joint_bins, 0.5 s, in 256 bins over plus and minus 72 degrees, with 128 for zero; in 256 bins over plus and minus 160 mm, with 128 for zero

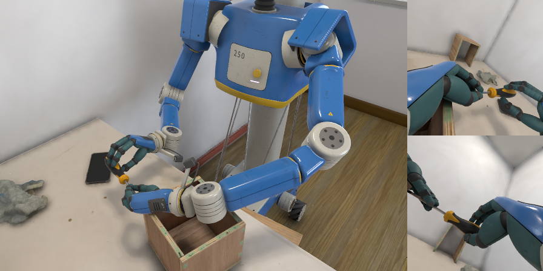R joints 14 21 -38 101 -82 -49 102, 636 -106 858, 95 -2 -32, 32 -11 94, 25, tips 15 26 124, 23 65 125, 6 67 125. L joints 54 38 -55 65 137 -37 -4, 670 1 859, -28 -88 -38, -95 31 -2, 0, tips 15 -42 123, 23 -51 124, 6 -52 125. Torso joints 517. Base. Camera 1004 483 1443, -64 -49 -59, -61 79 0

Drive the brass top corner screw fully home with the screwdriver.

129 124 136 141 177 125 86 27 129 130 127 129 127 127 128 127 127 128 128 128 128 128 128 128 29 128 136 130 128 120 130 129 120 129 128 128 128 128
